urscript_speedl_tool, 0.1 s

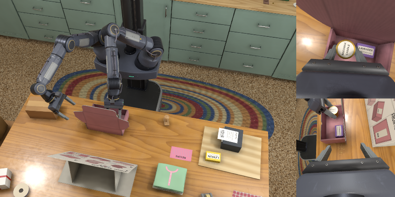R -475 1439 928, 61 78 -14, -22 0 -98, 96. L -226 1537 938, -4 85 -53, -100 0 8, 56. Base. Camera 1627, -1 82 58, 100 1 0

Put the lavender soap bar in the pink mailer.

speedl(in_tool([0.000, 0.000, 0.000, 0.00, 0.00, 0.00]), a=5) # right
rq_move(33) # right
speedl(in_tool([-0.034, -0.005, 0.121, 0.00, 0.00, 0.00]), a=5) # left
rq_move(132) # left
set_base([0.000, 0.000, 0.00])
